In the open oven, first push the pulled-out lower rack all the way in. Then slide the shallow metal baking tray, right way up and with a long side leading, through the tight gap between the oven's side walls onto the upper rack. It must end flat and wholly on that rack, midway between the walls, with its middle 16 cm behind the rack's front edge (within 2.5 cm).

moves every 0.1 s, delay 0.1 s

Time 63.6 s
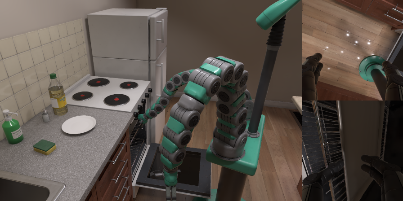C528 R461764648428567517435426516036t500473646i512526646m488526647e540661627 L518700419496600500492500600126t500575645i512426647m488426647e549577438

R525495494t500501500
R531493491500500500500t500499500
R539491489500500499500
R544489489500500498500
R546487486499499497500e545485527
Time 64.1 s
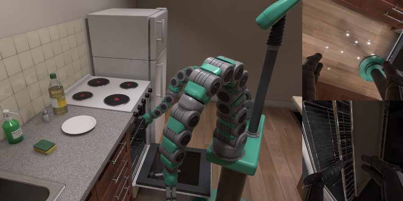C528 R477761644429567519435426516035t500473646i512526646m488526647e555655634 L518700419496600500492500600126t500575645i512426647m488426647e549577438

R546486487498499497500
R544484489
R542487489499499498500
R536488491499499498500
R531490492499499498500
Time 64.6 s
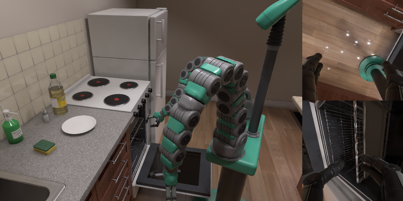C528 R499754638431570518432429517036t500473646i512526646m488526647e572648646 L518700418496600500492500600126t500575645i512426647m488426647e549577438

R525492495499499498500
R519495495
R511497498
R505499499
hold
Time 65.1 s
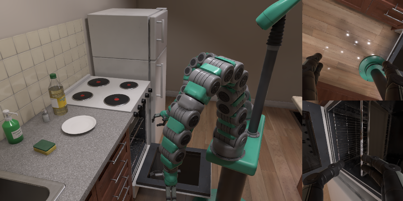C528 R509750636432572517430430517036t500473646i512526646m488526647e577646649 L518700419496600500492500600126t500575645i512426647m488426647e549577438

hold
hold
hold
hold
hold
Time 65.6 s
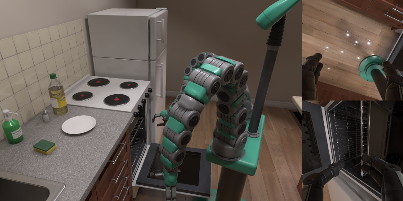C528 R509750636432572517430430517036t500473646i512526646m488526647e577646649 L518700419496600500492500600126t500575645i512426647m488426647e549577438

hold
hold
hold
